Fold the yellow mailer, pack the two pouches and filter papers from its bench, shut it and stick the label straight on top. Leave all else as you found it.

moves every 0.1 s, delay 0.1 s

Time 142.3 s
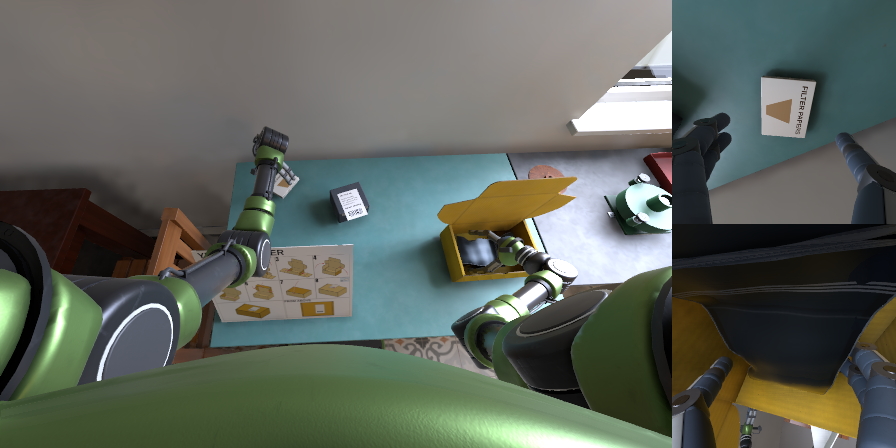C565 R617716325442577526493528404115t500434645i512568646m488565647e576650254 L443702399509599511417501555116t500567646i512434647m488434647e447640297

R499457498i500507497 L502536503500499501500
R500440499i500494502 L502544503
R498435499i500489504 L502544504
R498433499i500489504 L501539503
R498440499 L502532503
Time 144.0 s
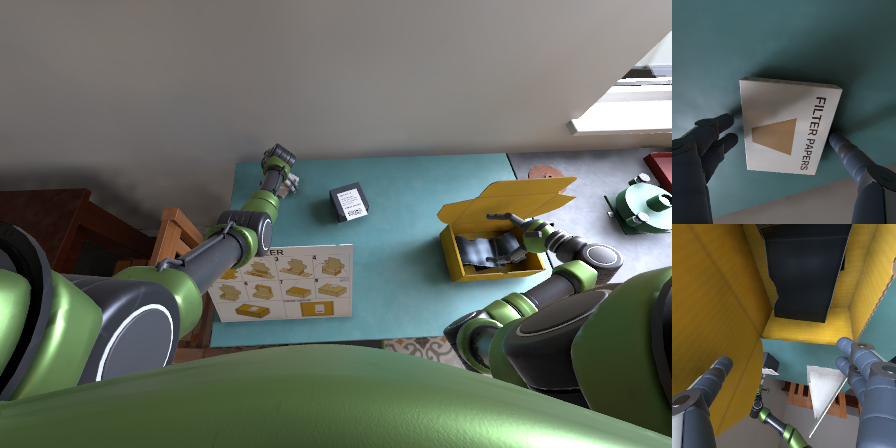C565 R616685325442577527494529404113t500434645i512565646m488565647e571651252 L444723402508599511416501555095t500556646i512442646m488446647e447634307

Lt500488500i500514501m500511500
Lt500495500i500513501m500505500
Lt500499500i500502501m500502500
Lt500496500i500502501m500505500
Lt500492500i500504501m500508500
Lt500491500i500505501m500509500
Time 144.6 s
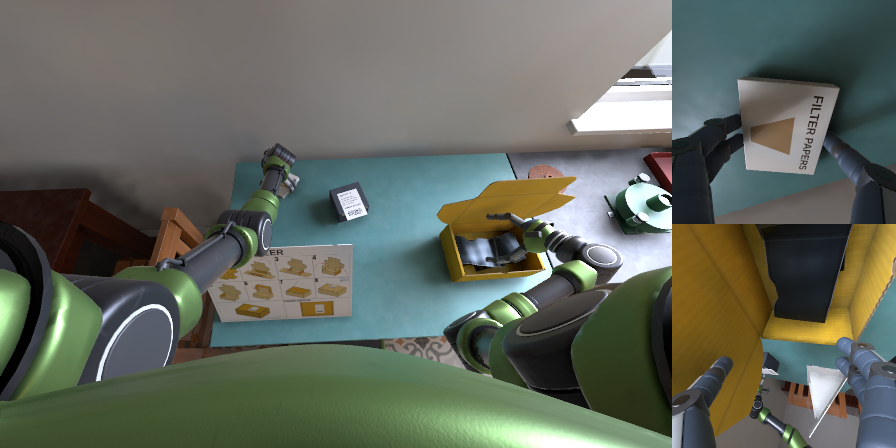C565 R616685325442577527494529404113t500434645i512565646m488565647e571651252 L444723402509599511416501555081t500548646i512448646m488451647e447633307

Lt500491500i500508501m500511500
Lt500491500
Lm500512500
Li500508500
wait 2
L499489499
L499473498
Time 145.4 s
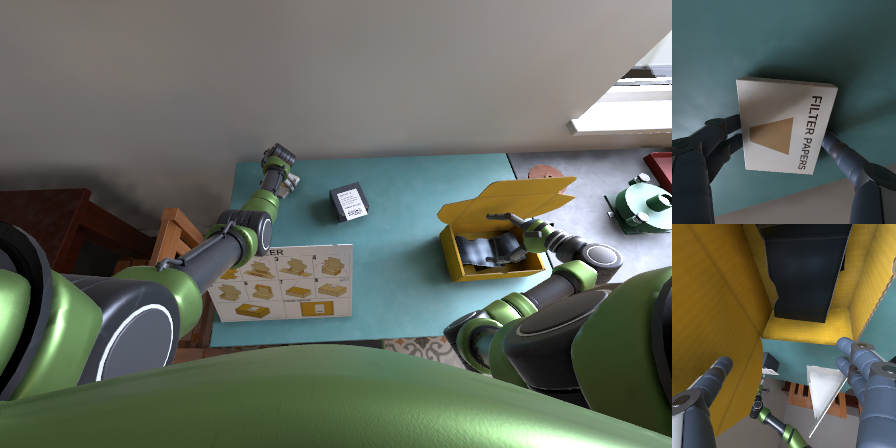C565 R616685325442577527494529404113t500434645i512565646m488565647e571651252 L444723402508599510416501555080t500548646i512450646m488451647e447634307

L499456499
L499448498i500505501
L500457498
L500474498
hold
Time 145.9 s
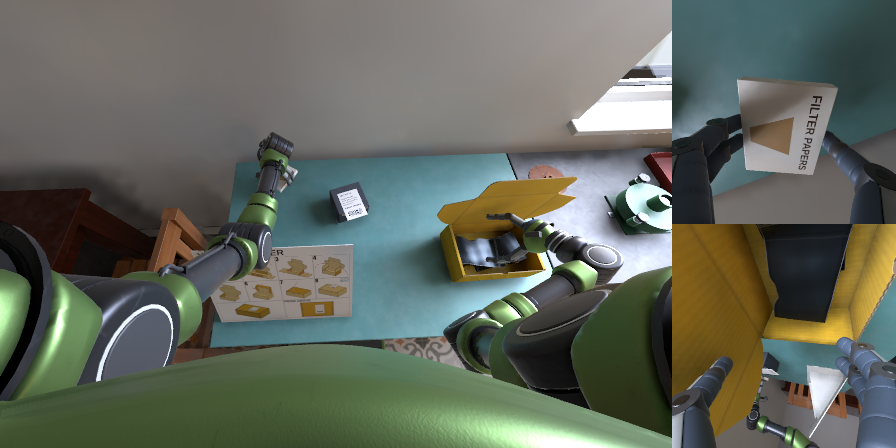C565 R617685324442577527494529404113t500434645i512565646m488565647e571651252 L444706402508599511416500555080t500548646i512451647m488451647e447638300

hold
hold
L499499499
R496493496501500498500 L502495503
R485475489505500492500 L513486514
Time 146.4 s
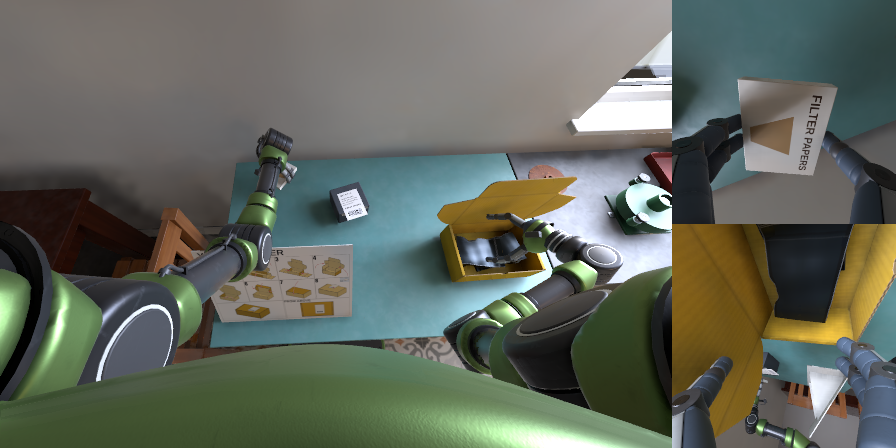C565 R616685324442577527494529405113t500434645i512565646m488565647e571651252 L444706402508599511416501555080t500548646i512451647m488451647e447638300

R474457482509501485500 L524474520500503500500
R465444477511501480500 L530462507500508499500
R465444477511501480500 L531455487499513499500
R474459483508500486500 L531451468499517498500
L531448460499519498500
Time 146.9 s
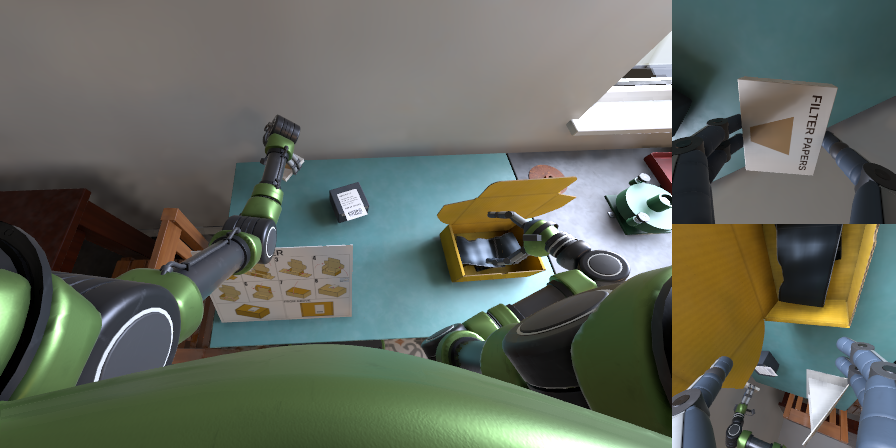C565 R606667317462584538501541409113t500434645i512565646m488565647e554654243 L456692402510599509423502564080t500548646i512451647m488451647e451638300

L532448456499522498500
L532448456499523499500
L532448456499525499500
L531448456500526500500
L531448456501528500500
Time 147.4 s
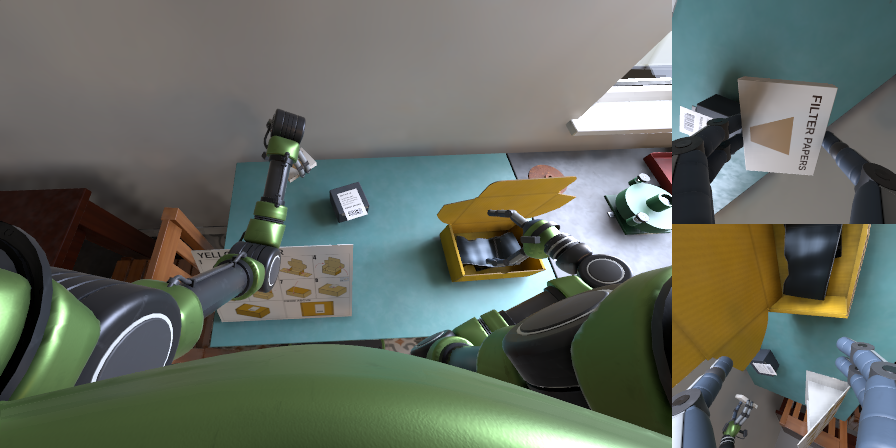C565 R605665317463584539502542409113t500434645i512565646m488565647e553654242 L468671385513599505447503585080t500548646i512451647m488451647e452645288

R499499498 L528453459502526501500
L519467471501518501500
L510483485500510500500
L503494495
hold
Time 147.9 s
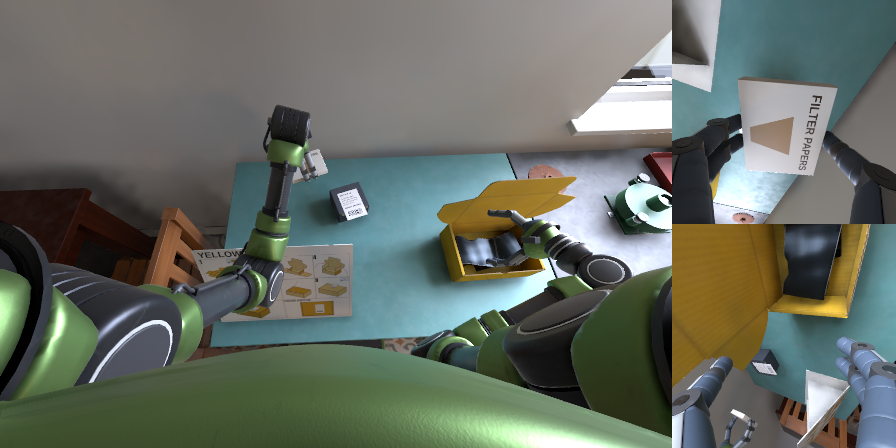C565 R605665317463584539502543410113t500434645i512565646m488565647e553654243 L476659375513599504469501595080t500548646i512451647m488451647e453646284

hold
hold
hold
hold
hold
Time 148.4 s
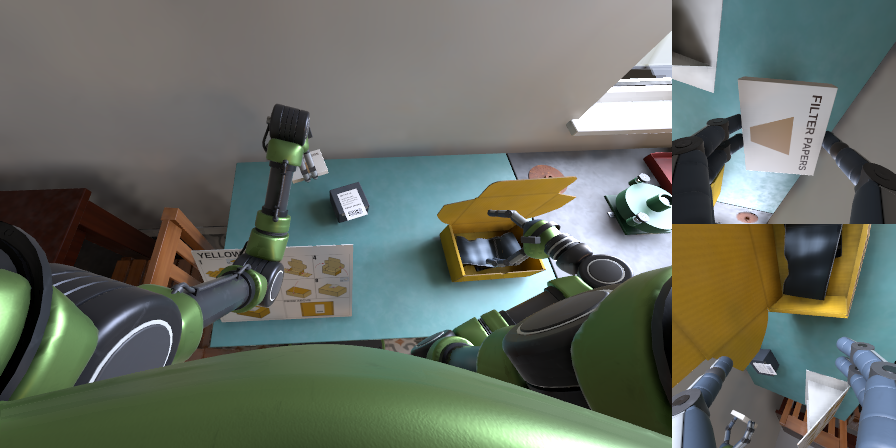C565 R605665317463584539502543410113t500434645i512565646m488565647e553654242 L476658374514599503469501595080t500548646i512451647m488451647e453646284

hold
B500499500
R499499498 B498495500
B496489501
B493483502
B491476502
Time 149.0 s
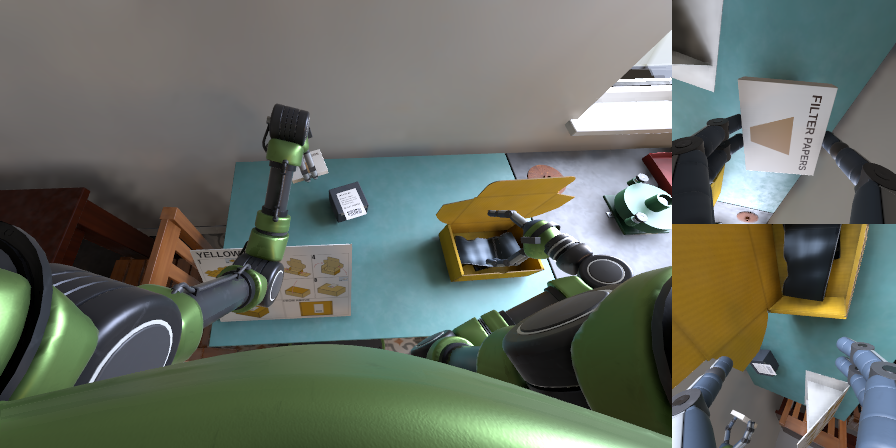C565 R605664316463585539502542409113t500434645i512565646m488565647e554654242 L477659374514599503469502595080t500548646i512451647m488451647e454646283

B488470502
B485464503
B483458504
B482453504
R501500499 B480448505
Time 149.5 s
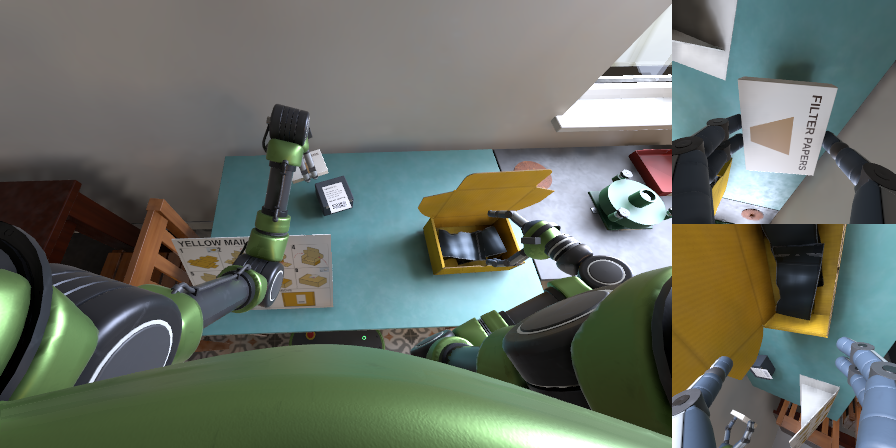C565 R605665316463584539502543410113t500434645i512565646m488565647e554654242 L476658374514599503469501595080t500548646i512451647m488451647e454646284

B478444505
B476440505
B475437505
B474435506
B474433506
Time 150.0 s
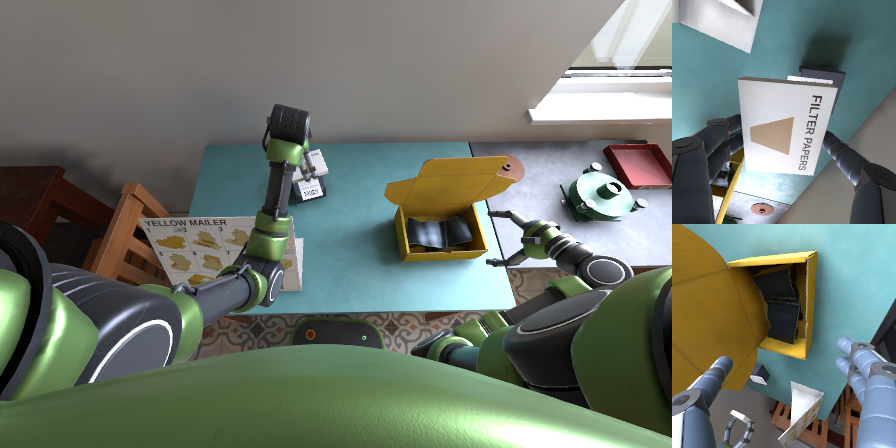C565 R605665317463584539502543410113t500434645i512565646m488565647e557654241 L476658374514599503469501595080t500548646i512451647m488451647e457646282

B473431506
B473430506
B473430507
B473431506
B473432506
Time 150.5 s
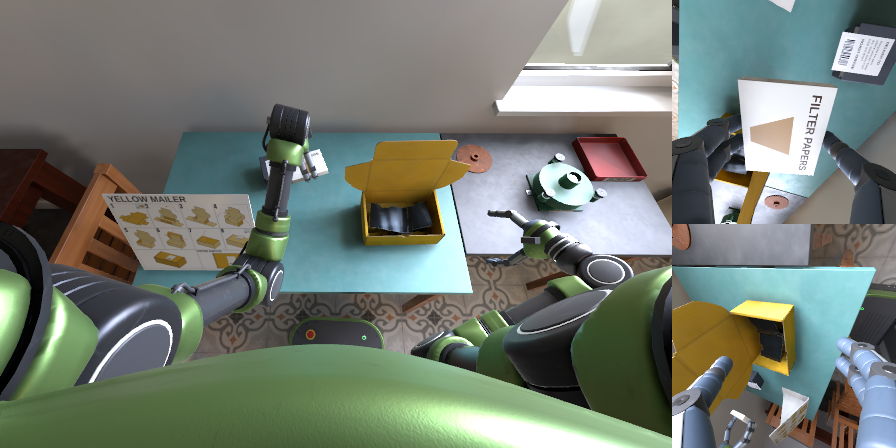C565 R605665317463584539502543410113t500434645i512565646m488565647e553654242 L476658374514599503469501595080t500548646i512451647m488451647e453646284

B474435506
B475437506
B476440505
B478444505
B480448505
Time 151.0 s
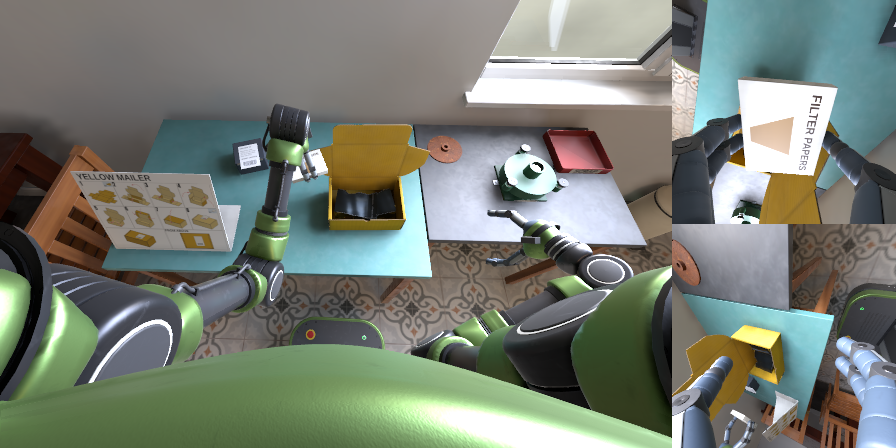C565 R604665317463584539502543410113t500434645i512565646m488565647e552654243 L476658375514599503469501595080t500548646i512451647m488451647e452646284

B482453504
B483458503
B486464503
B488469503
B490476502
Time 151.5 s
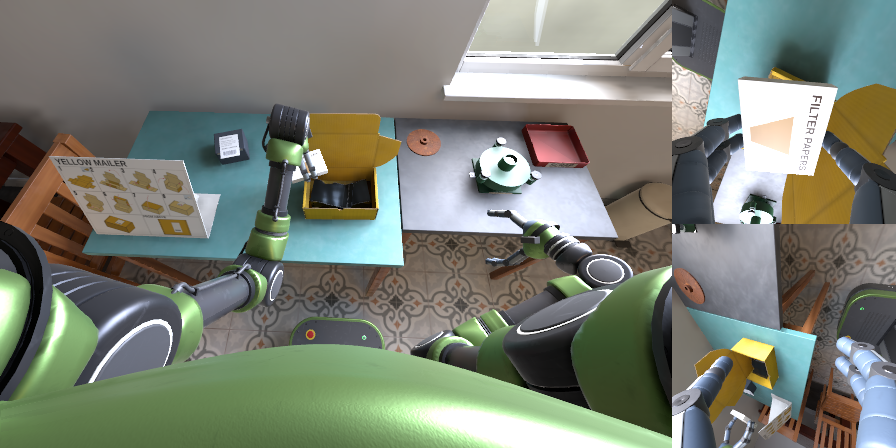C565 R604665317463584539502543410113t500434645i512565646m488565647e552654243 L475658375514599503469501595080t500548646i512451647m488451647e452646285

B493482502
B496489501
hold
hold
hold
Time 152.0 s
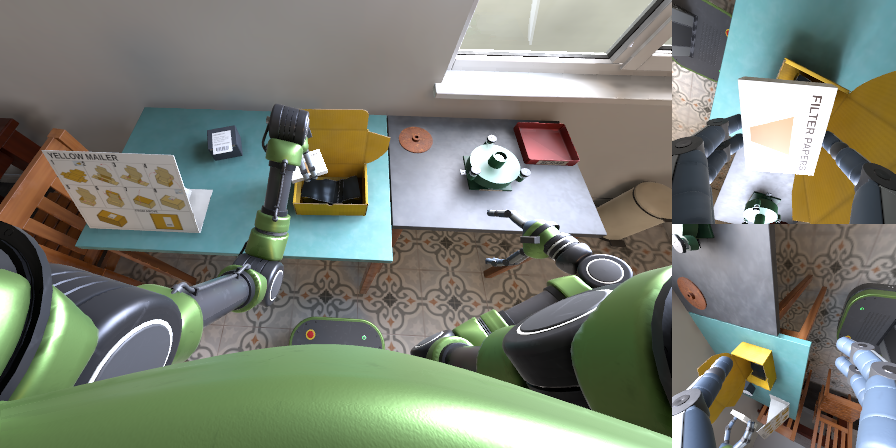C565 R604665317463584539502543410113t500434645i512565646m488565647e552654242 L475659375514599503469501595080t500548646i512451647m488451647e452646284

hold
hold
hold
R500501499 L500501499
R499506499e500507500 L499506499e500506501
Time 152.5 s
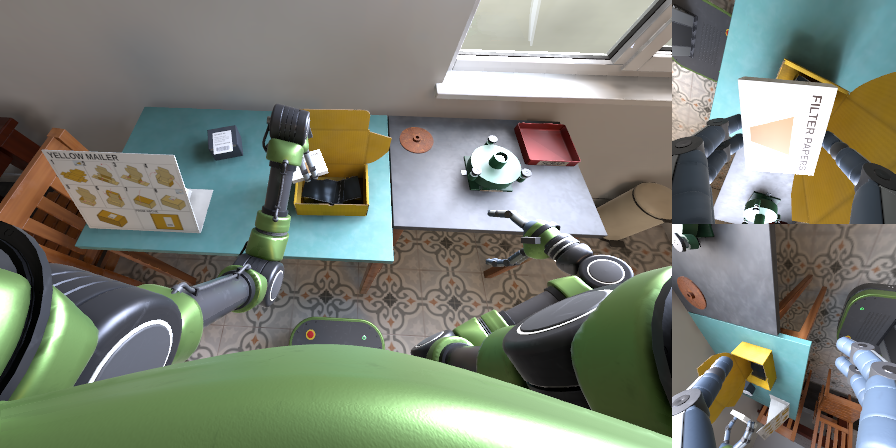C565 R605665317463584539502543410113t500434645i512565646m488565647e553654242 L476658374514599503469501595080t500548646i512451647m488451647e453646284

R498513499e500514500 L498514499e500514501
R498522499e500522500 L498522499e500522500
R499529499e499526500 L499529499e500526499
R500532499e499527499 L500532499e499528498
R500531499e499527500 L500531499e500528499
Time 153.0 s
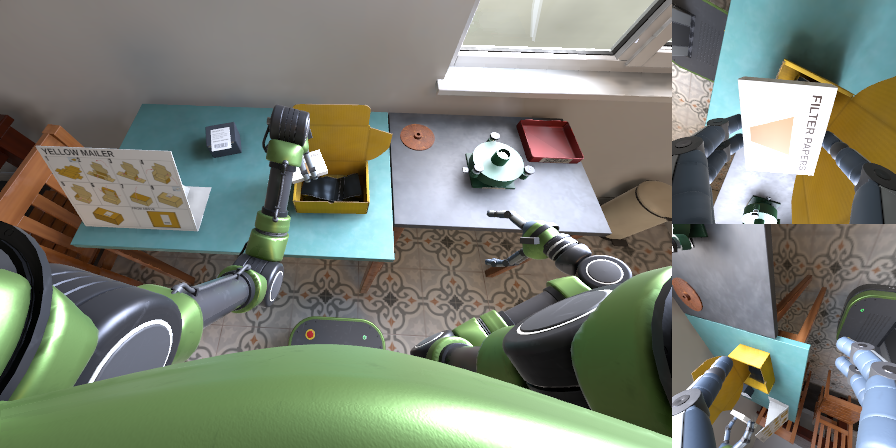C565 R605666317463584539502542409113t500434645i512565646m488565647e552654242 L476660374514599503469502595080t500548646i512451647m488451647e453647283

R500528499e500527500 L499528499e500527500
R499526499e500527500 L499526499e500527501
R499526499e501527500 L499526499e500527501
R499525499e501527500 L499525499e500527501
R499526499e501527500 L499526499e500527501
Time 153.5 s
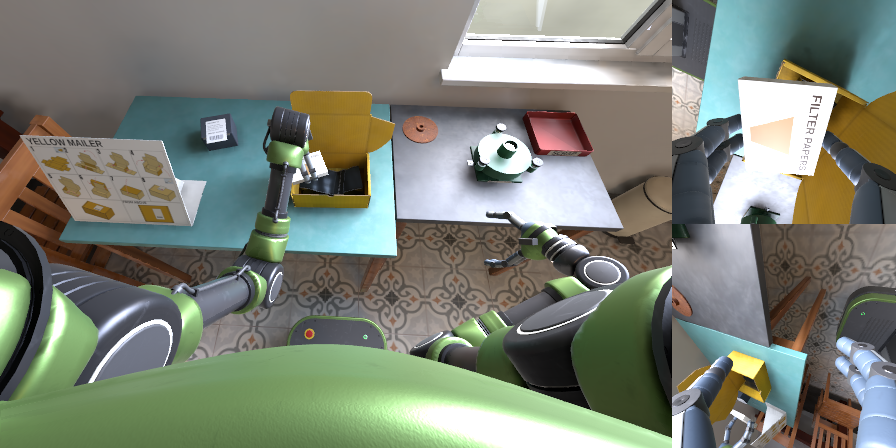C565 R605667317463584539502543410113t500434645i512565646m488565647e552655242 L476660374514599503469501595080t500548646i512451647m488451647e453648283

R499525499e501527500 L499525499e500527501
R500526499e501527500 L499526499e500527501
R500524499e501527501 L500525499e500527502
R500520499e503527501 L500521499e501526504
R499513499e502521501 L500513499e501519504
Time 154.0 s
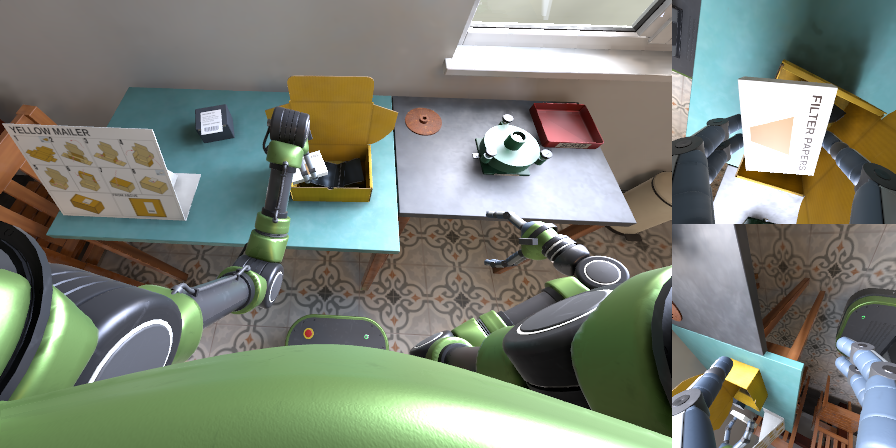C565 R605666317463584539502543410113t500434645i512565646m488565647e553655242 L476660374514599503469501595080t500548646i512451647m488451647e453648283

hold
hold
hold
L502500501
L516500512
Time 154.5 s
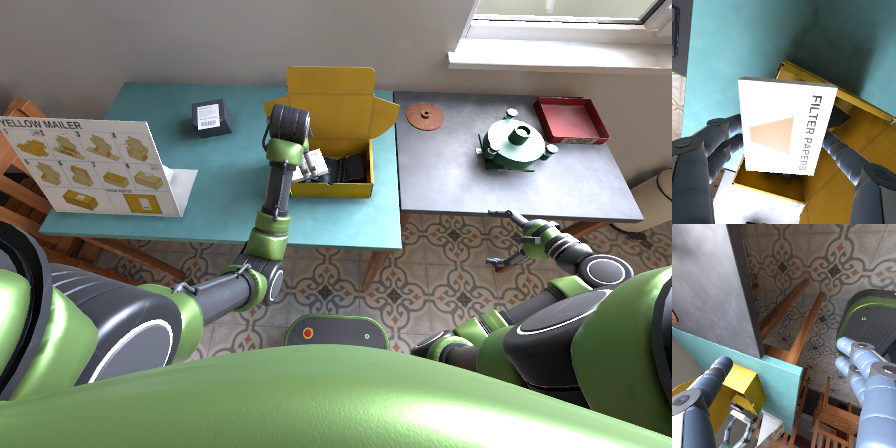C565 R605665317463584539502543410113t500434645i512565646m488565647e553654242 L476658374514599503469501595080t500548646i512451647m488451647e453646284

L531501525
L543502534
R500500500 L545507536
L536518528
L524530518501499500500
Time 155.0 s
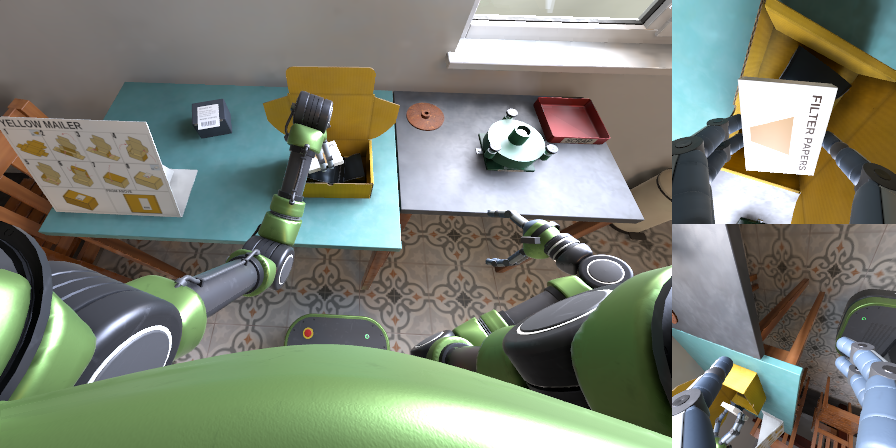C565 R605665317463584539502542409113t500434645i512565646m488565647e553654242 L492662387514599502469502595080t500548646i512451647m488451647e460640294

L512538508
L504538502
L500534500
L499527499
L499517499
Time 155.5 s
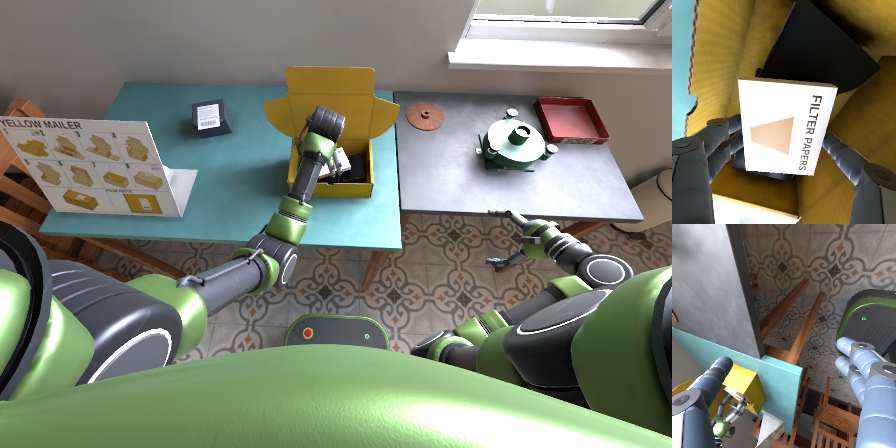C565 R605665317463584539502543410113t500434645i512565646m488565647e553654242 L494675389513599503468501595080t500548646i512451647m488451647e461641292

hold
L499502499
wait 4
L498500499
hold
hold
